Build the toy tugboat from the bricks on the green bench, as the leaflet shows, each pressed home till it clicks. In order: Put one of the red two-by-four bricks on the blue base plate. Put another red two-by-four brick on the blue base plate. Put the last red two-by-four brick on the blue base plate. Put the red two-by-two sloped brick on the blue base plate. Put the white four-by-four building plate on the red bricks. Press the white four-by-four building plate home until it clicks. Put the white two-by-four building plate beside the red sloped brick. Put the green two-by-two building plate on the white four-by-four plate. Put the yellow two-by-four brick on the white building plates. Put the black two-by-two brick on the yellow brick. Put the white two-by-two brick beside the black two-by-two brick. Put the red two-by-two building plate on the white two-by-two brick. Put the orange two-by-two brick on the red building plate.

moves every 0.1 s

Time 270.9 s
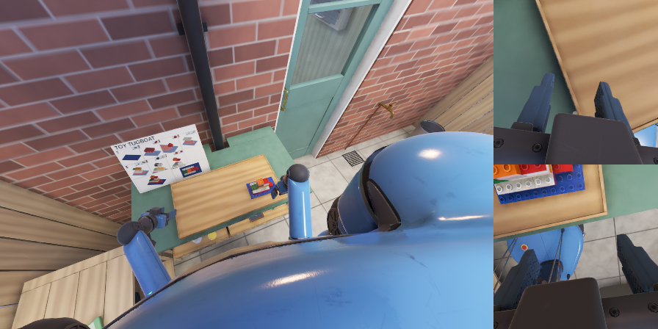C557 R541685331496599511595501532094e542649248 L405693314509582557599500484050e449650218

done
